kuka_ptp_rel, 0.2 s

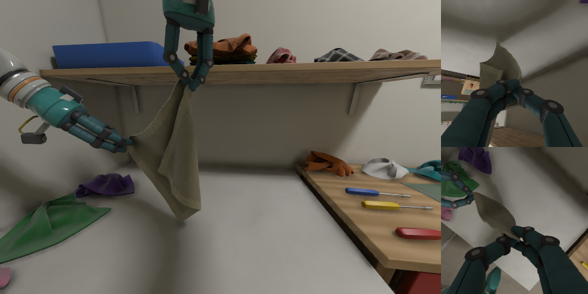R joints 108 20 -60 63 87 -96 115, 522 84 1125, 18 12 -98, 65 -76 3, 0, tips 0 -3 143, 12 2 146, -12 1 146. L joints 119 80 -136 103 -3 24 0, 515 247 993, 38 -62 -69, 88 48 5, 0, tips 0 4 145, 12 0 146, -12 -2 147. Torso joints 485. Base. Head 3 17. Camera 201 5 1086, 95 5 -30, 5 -100 0

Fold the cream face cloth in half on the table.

R: PTP_REL {A1 -0.65, A2 0.01, A3 -0.25, A4 -0.63, A5 -0.21, A6 0.92, A7 -7.09}
L: PTP_REL {A1 2.64, A2 -2.04, A3 -1.00, A4 -4.03, A5 -7.18, A6 5.78, A7 5.25}
